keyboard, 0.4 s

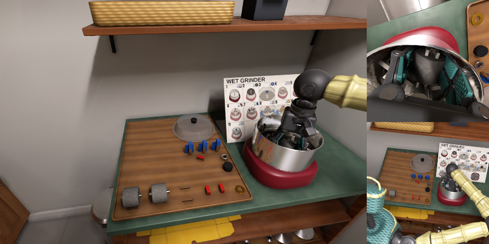R 352 425 464, 1 100 1, -92 1 39, 59. Base. Head 8 34. Camera 565, 0 56 83, 100 0 0

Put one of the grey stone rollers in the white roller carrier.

> d1 f2 j1 z10
